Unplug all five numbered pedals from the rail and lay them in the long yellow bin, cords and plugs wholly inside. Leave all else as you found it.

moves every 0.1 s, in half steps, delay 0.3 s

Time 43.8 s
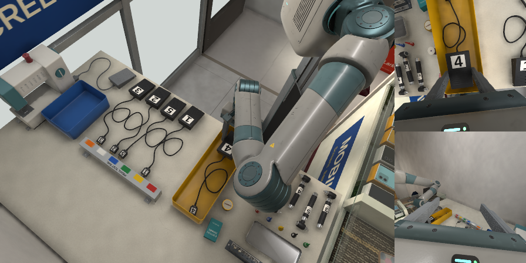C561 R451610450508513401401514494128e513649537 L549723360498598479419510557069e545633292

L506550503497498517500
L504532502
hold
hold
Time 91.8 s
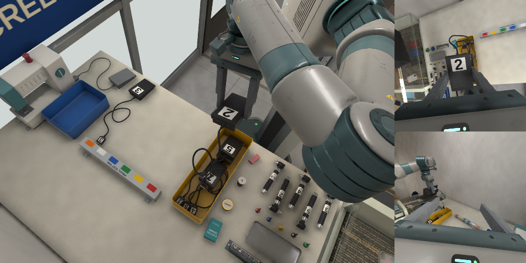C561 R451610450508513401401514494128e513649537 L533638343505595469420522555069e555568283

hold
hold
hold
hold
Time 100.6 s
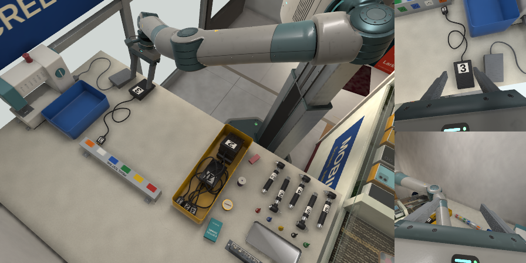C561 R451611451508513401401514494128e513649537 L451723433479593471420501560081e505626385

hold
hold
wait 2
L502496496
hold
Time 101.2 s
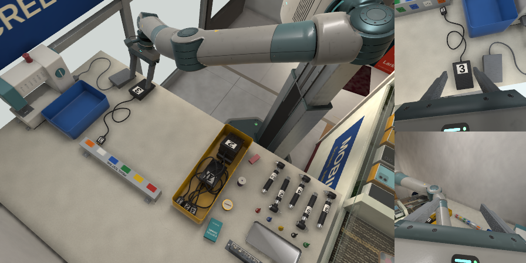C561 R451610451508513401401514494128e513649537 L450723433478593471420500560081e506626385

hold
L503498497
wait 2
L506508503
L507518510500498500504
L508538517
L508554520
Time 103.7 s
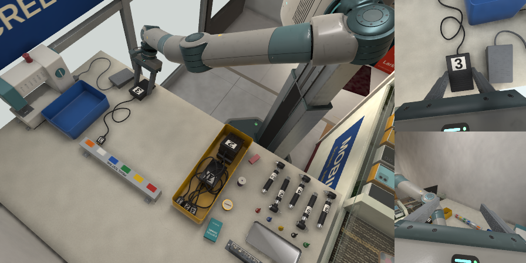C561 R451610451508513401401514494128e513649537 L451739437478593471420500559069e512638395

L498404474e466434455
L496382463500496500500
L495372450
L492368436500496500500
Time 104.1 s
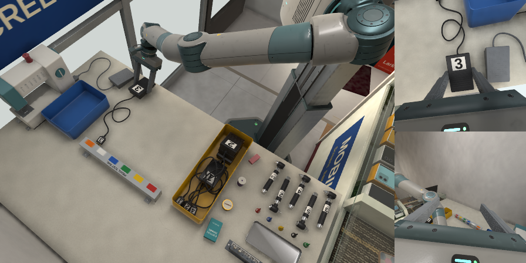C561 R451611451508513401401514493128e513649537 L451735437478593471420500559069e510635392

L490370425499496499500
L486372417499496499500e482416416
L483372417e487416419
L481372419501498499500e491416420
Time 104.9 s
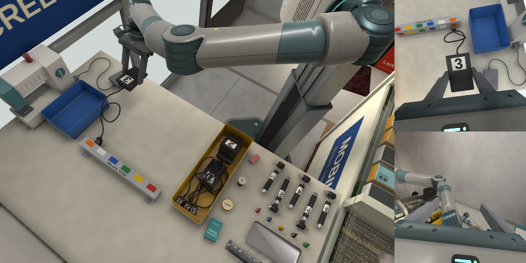C561 R451610451508513401401514493128e513649537 L447698418479593471418499557069e501609366

L492362450503500497500
L500360459503500497500
L511366462503500497500
L525370463503500497500
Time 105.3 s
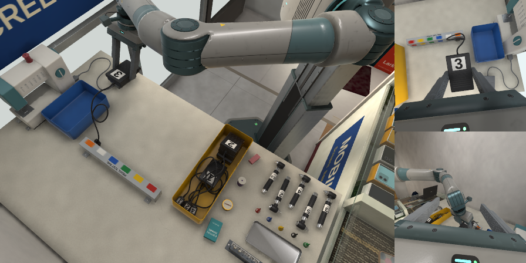C561 R451611450508513401401514493128e513649537 L444678408480594472417499556069e502596356

L540382460
L555394457502500496500e523438448
L571408450500500494500e527444441
L587424443499500493500e532452432
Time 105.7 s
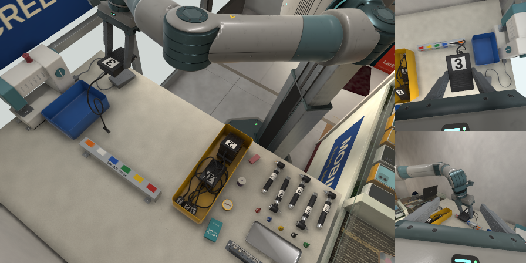C561 R451611451508513401401514493128e513649537 L445657402481595473418499557069e504584348

L600440437499500493500e535464423
L610456427497500491500e540474414
L619472422499500490500e544482409
L624482416498500489500e548484408
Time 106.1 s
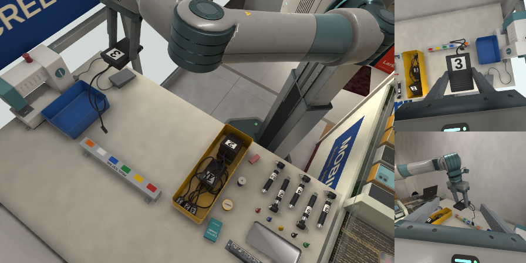C561 R451611451508513401401514493128e513649537 L454642395483595474418500557069e509575338

L629490415498500486500e557468411
L629494412496500484500e561466416
L632498412496500484500e564474416
L632500412496500484500e565490414
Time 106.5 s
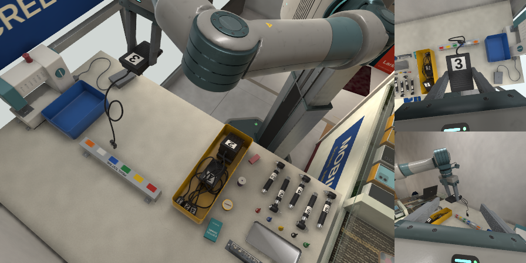C561 R451610451508513401401514493128e513649537 L471636384486596474418504557069e516570324

L632500412496500484500e567500413
L632500412496500484500e569504416
L632500412496500484500
L630500414496502484500
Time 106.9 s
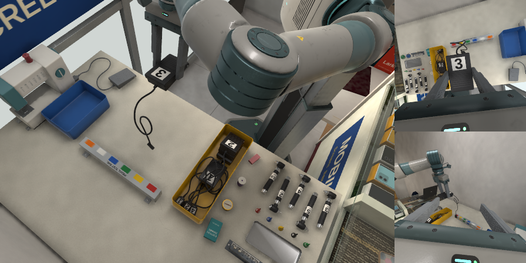C561 R451610450508513401401514493128e513649537 L491636371493596473419510558069e526566310

L626500418498502486500e583502425
L619500422498502486500e587490432
L608500429496500487500e581490440
L595500438498500489500e572502449
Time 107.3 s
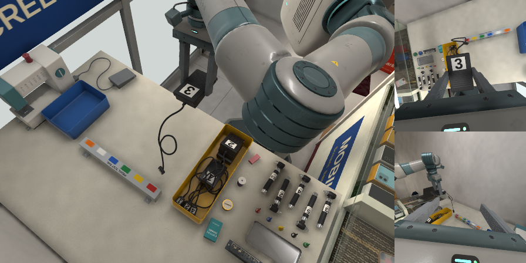C561 R451610450508513401401514493128e513649537 L510636358500596471420517558069e538566297

L582500448496500490500e561506457
L567498457497500491500
L552498468
L538498479499500496500
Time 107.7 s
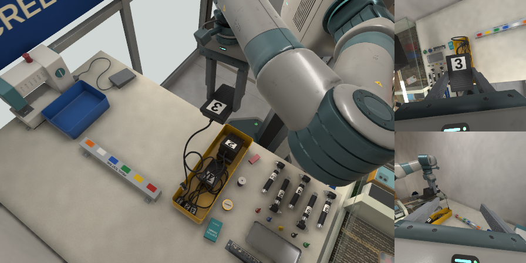C561 R451610450508513401401514493128e513649537 L527636346506595470422523558069e551565286

L524498488
hold
hold
L504498499
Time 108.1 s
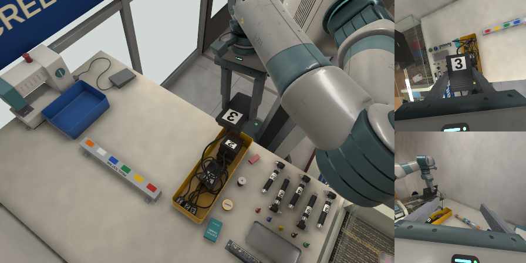C561 R451610450508513401401514494128e513649537 L536636340509595470423526558069e559567281

hold
hold
hold
hold
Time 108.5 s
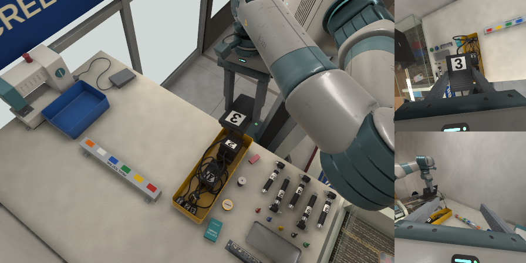C561 R451610450508513401401514494128e513649537 L538636339510595469423527558069e560567280

L503496503
L503498506
hold
hold
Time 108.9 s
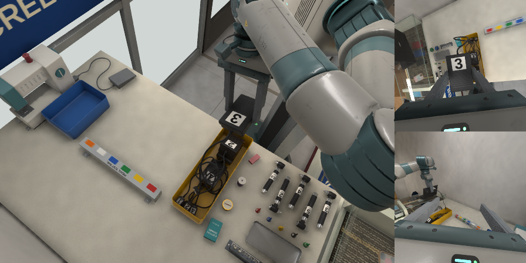C561 R451610450508513401401514494128e513649537 L538636339510595469423527558069e560567280

hold
hold
hold
hold
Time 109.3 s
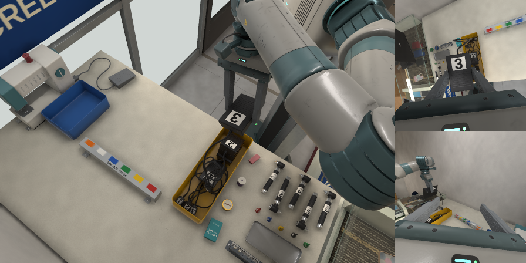C561 R451610450508513401401514494128e513649537 L538636340510595469423527558069e560567281

hold
hold
hold
hold
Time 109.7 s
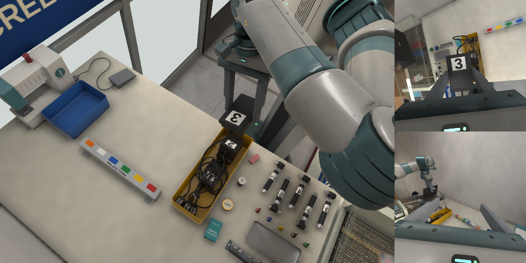C561 R451610450508513401401514494128e513649537 L538636340510595469423527558069e560567281

hold
hold
hold
hold
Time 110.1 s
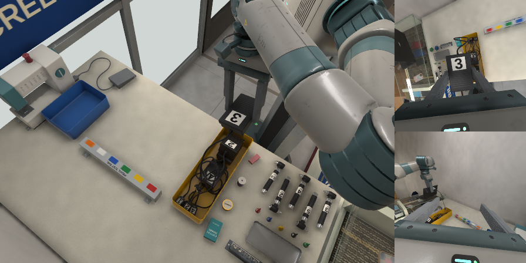C561 R451610450508513401401514494128e513649537 L538636340510595469423527558069e560567281

hold
hold
hold
hold
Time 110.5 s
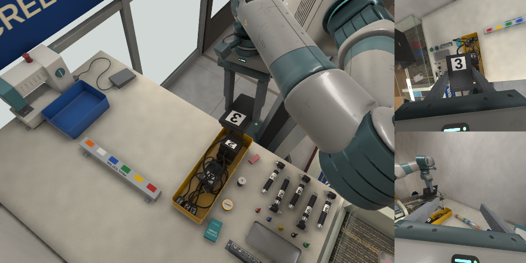C561 R451610450508513401401514494128e513649537 L538636340510595469423527558069e560567281

hold
L499508496
L493524490501500501500
L484548477504498504500
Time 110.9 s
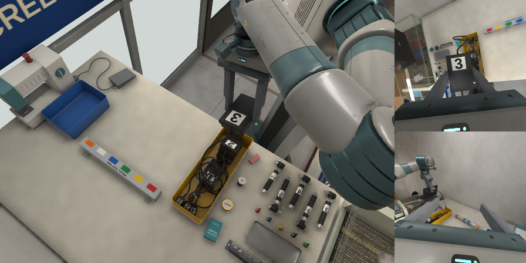C561 R451610450508513401401514494128e513649537 L538636340510595469423527558069e560567281

L474566464504498507500
L462574448495498513500
L457576436487500515500
L461584444482500516500
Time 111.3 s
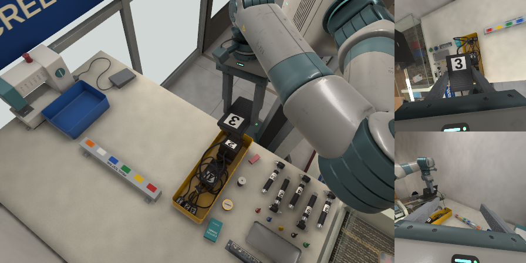C561 R451610450508513401401514494128e513649537 L537640338509595470423526558069e561570279

L473596459484500515500e486546500
L493610490491500508500
L511616517497502500500
L530616549503502492500
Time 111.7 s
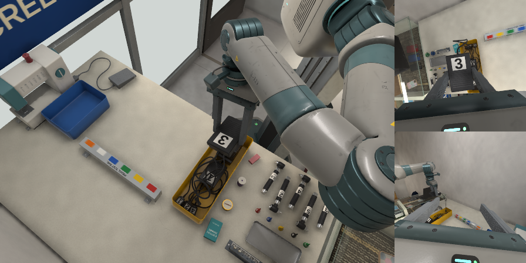C561 R451610450508514401401514494128e513649537 L530652329504594467421523557069e564579276

L544608574508502485500
L556600595509502480500
L562592607511502479500
L563590608511502482500
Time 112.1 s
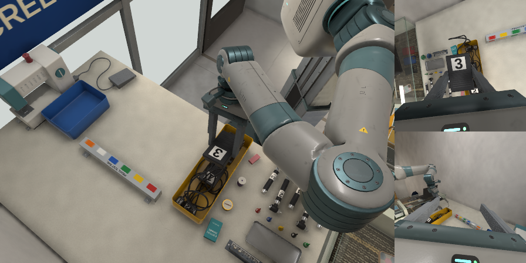C561 R451610450508514401401514494128e513649537 L530670330503593463421524556069e558587277

L562592604513500485500
L555600585516498493500e452582545
L543606561518496505500
L519606523524494516500
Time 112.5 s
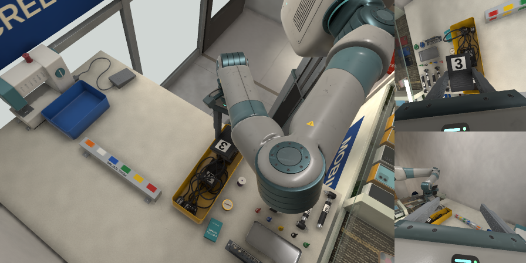C561 R451610450508514401401514494128e513649537 L538685345512594468424530558069e543597287

L495596486526492525500
L471576448526490528500
L454554422526490525500
L445540412524492516500
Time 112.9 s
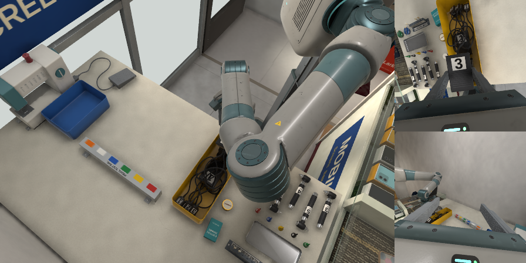C561 R451611450508513401401514493128e513649537 L545702356513596476424525560069e538610292

L445534412522494509500
L446532419515496508500
L449534425
L453534429498498507500
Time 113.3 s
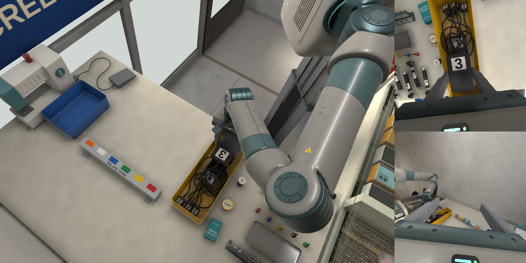C561 R451610450508513401401514494128e513649537 L540713347502600490419507558069e558612278

L457534433491500508500
L464530444490500510500
L470524454490500510500
L480514470
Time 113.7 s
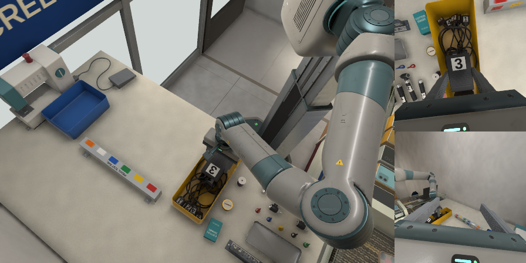C561 R451610450508513401401514494128e513649537 L531718335499600497418501557069e570610272

Le490498504
hold
L501498499
hold
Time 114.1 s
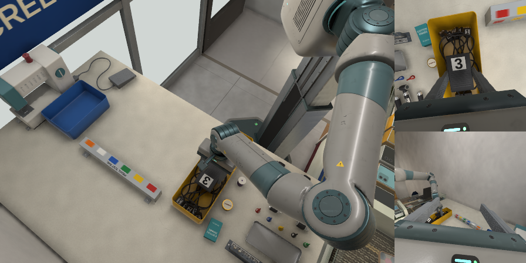C561 R451610450508513401401514493128e513649537 L526723327494600492418500557069e571611272

hold
L503498500499500499512
hold
hold
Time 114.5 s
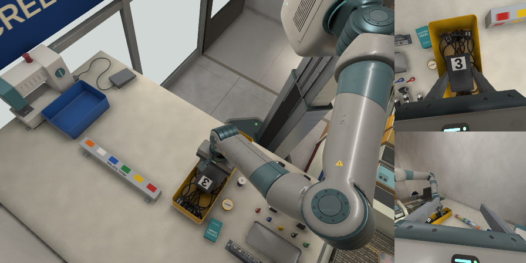C561 R451610450508513401401514494128e513649537 L525723326494599491418500557069e570611272

L501498501500500500500
L501496501
L501484501
L503468503
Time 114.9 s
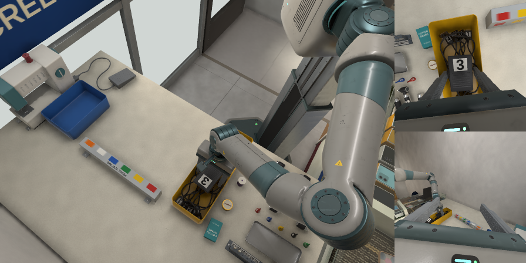C561 R451610450508513401401514494128e513649537 L525723326494599491418501557081e570610272

L503434503
L504404504500500500520
L508376512497500503500
L513362520494500503528
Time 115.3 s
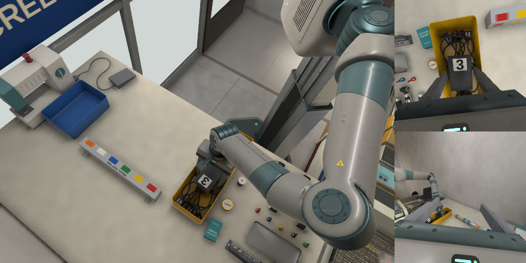C561 R451610450508513401401514494128e513649537 L525721326494599491418500557081e570610272

Re496498496 L520362528493500504500e509450495
L522370529493500504507
L520396525494498503500
L515424519496500501500
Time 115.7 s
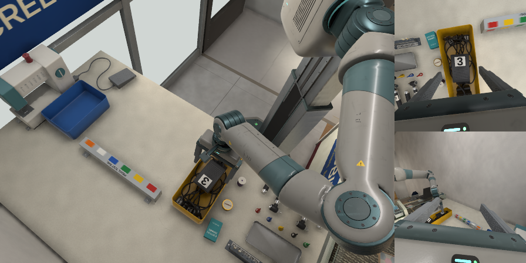C561 R451610450508513401401514493128e513649537 L526705327493599490418500557121e575604270

L511456512
L505478506497500500500
hold
hold
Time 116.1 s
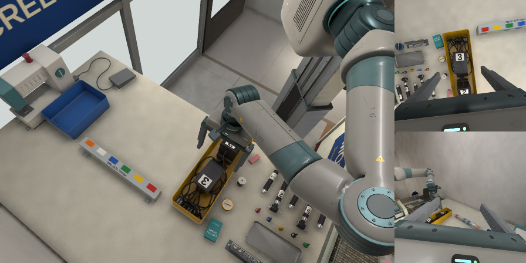C561 R451610450508513401401514493128e513649537 L529687331491599487417500556128e576597269

hold
hold
hold
hold
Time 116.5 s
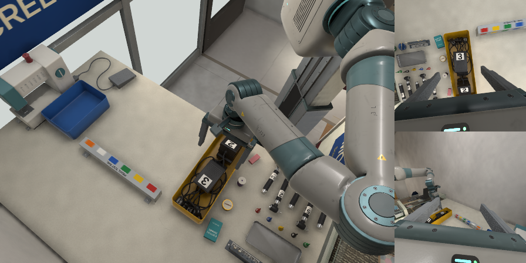C561 R451610450508513401401514494128e513649537 L529685332491599486417501556128e575596270

hold
hold
hold
hold
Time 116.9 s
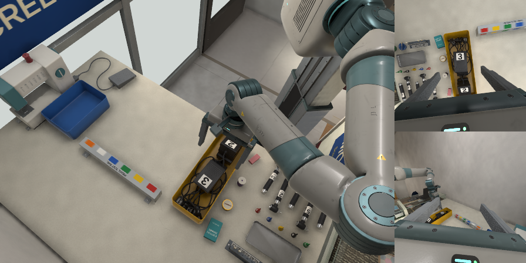C561 R451610450508513401401514494128e513649537 L529685332491599486417501556128e575596270

hold
hold
hold
hold
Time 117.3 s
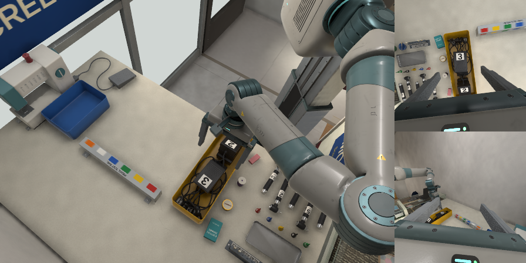C561 R451610450508513401401514494128e513649537 L529685332491599486417501556128e575596270

done
